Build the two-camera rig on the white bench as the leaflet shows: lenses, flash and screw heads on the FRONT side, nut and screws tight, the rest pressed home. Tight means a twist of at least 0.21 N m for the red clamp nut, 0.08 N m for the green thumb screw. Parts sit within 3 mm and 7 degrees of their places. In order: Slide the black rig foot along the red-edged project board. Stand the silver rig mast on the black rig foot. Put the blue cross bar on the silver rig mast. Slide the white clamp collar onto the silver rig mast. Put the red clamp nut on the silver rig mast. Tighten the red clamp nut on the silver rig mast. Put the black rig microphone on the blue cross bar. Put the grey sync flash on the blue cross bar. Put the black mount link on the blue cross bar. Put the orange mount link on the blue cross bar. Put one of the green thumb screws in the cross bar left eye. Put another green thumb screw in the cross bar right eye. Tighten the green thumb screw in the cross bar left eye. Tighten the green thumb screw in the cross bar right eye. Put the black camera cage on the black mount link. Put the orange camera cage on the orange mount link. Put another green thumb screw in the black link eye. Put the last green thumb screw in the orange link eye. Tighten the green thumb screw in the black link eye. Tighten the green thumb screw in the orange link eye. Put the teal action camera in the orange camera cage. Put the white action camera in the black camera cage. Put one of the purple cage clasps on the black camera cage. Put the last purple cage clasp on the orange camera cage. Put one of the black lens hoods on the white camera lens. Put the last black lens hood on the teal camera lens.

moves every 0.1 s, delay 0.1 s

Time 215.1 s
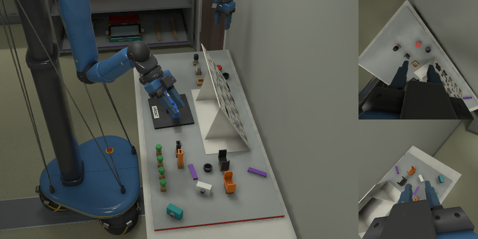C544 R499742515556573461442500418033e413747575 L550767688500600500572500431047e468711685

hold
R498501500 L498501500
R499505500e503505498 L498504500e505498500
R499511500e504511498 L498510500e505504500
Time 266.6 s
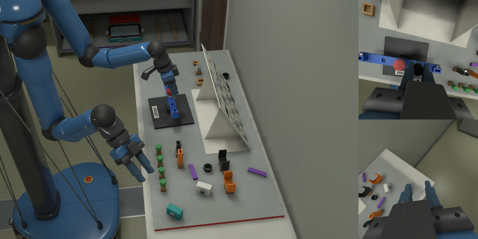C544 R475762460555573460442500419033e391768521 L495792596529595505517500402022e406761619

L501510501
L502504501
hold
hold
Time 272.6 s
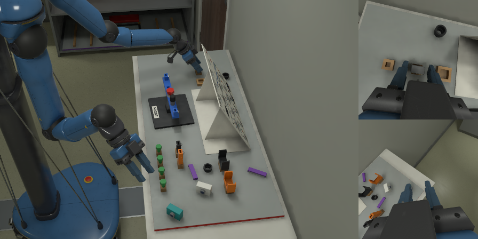C544 R475762461555573460442500419033e391768521 L526823682556583508514500401048e423751650

L502502501
L501502501500500500472
hold
hold
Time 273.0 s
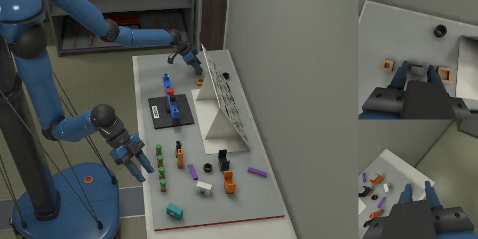C544 R475762461555573460442500419033e391768521 L526823682556583508514500401048e424750650

hold
hold
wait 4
L502502501
L503503501
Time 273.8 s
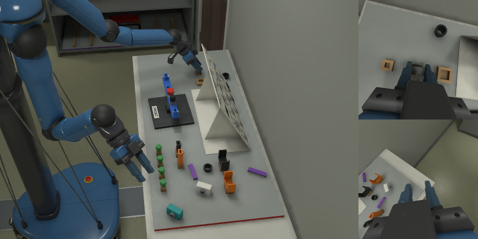C544 R475762461555573460442500419033e391768521 L526823682556583508514500401031e424750650

hold
hold
hold
L502493501
L501481499
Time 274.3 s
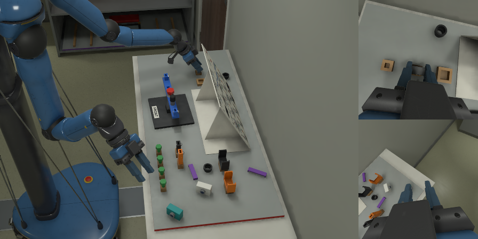C544 R475762461555573460442500419033e391768521 L526823682556583508514500401031e424750650

L494471489
L485467477500499500500
L477468465
L472471456500499500500
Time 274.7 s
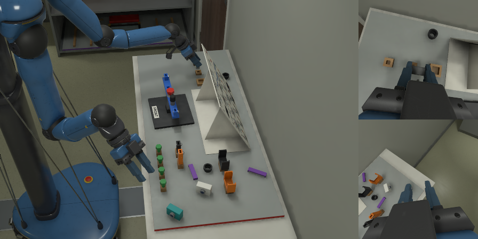C544 R475762461555573460441500419033e391768521 L523812676556583508514500401031e416756646

L470475452
L469479451499499500500
L469481450
L468483449499499501500
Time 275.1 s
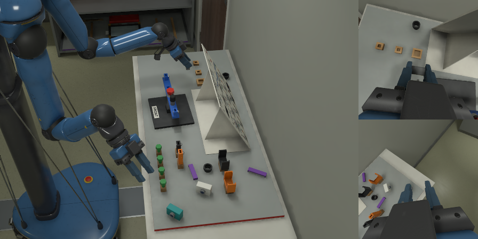C544 R475762460555573460441500419033e391768521 L510799656556582509516500401031e400764636

L467486448
L468490450499499500500
L475500459
L482510471500499500500
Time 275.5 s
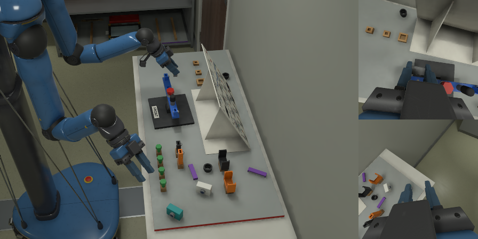C544 R475762461555573460441500419033e391768521 L495792633556582510518500402031e386767630

L491516485
L498517496
L501511501
hold
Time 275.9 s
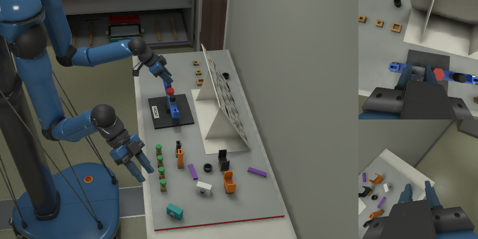C544 R475762461555573460442500419033e391768521 L490797625556582511519500402031e380767630

hold
hold
hold
hold
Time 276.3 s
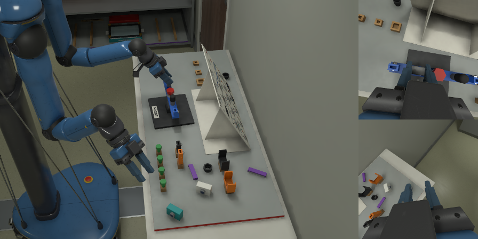C544 R475762461555573460442500419033e391768521 L490798625556582510519500402031e380767630

L500501501
hold
hold
hold
L501505501
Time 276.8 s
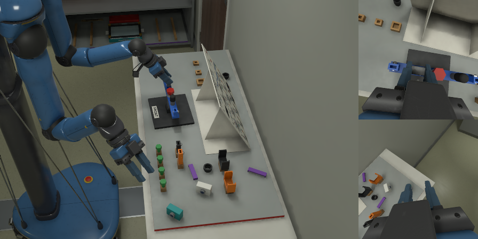C544 R475762461555573460442500419033e391768521 L490798625556582510519500402031e380767630

L500510501
L500512501
L500512501
L501511501
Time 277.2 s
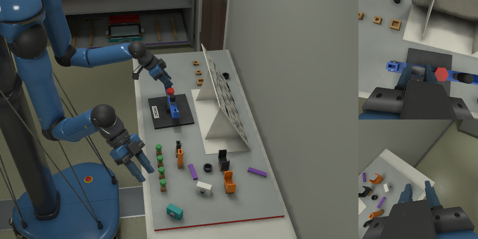C544 R475762461555573460442500419033e391768521 L489801625556582511519500402031e379767630

L500511501499500501500
L501511500
L501511500
hold
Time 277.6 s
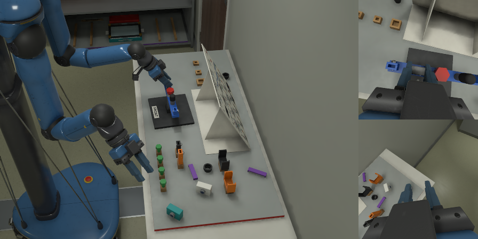C544 R475762461556573460442500419033e391767521 L489802625557582511519499402031e379767630

hold
L501505500
L501501500500500502510
L501500500
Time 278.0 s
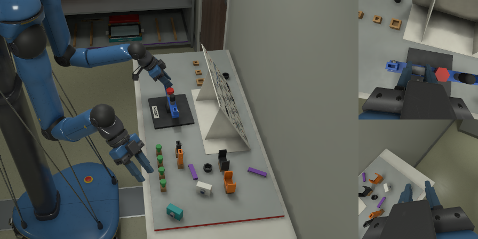C544 R475762461555573460442500419033e391768521 L489802625556582510519499402031e379768630

hold
hold
R501501504500499501509 L500498501
R505507517501496504500 L494490500
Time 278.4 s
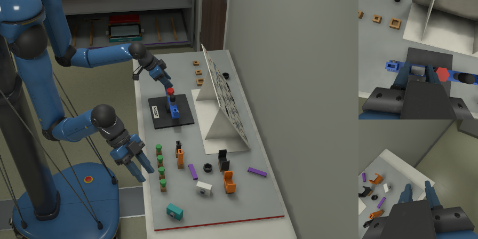C544 R475762461555573460442500419033e391768521 L489802624555583511519500402041e379768630

R511515533502493508500 L488482500
R516521546503490511500 L481478505500499501500
R518524554503487513500 L475479513499497502500
R518525557503486514500 L470485529498494504500
